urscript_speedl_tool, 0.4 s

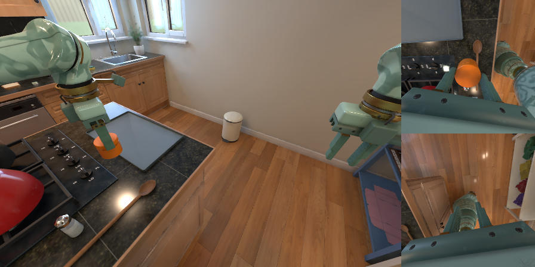R 331 262 236, 0 100 -1, 89 -1 -45, 33. L -253 261 300, 0 100 0, 65 0 -76, 56. Base. Head 6 39. Camera 509, 0 63 78, 100 0 0

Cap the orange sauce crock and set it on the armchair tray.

speedl(in_tool([-0.001, 0.000, 0.000, 0.00, 0.00, 0.00]), a=5) # right
rq_move(179) # right
speedl(in_tool([-0.001, 0.000, 0.000, 0.00, 0.00, 0.00]), a=5) # left
rq_move(149) # left
set_base([-0.216, 0.113, 0.225])
set_head([0.00, 0.00])
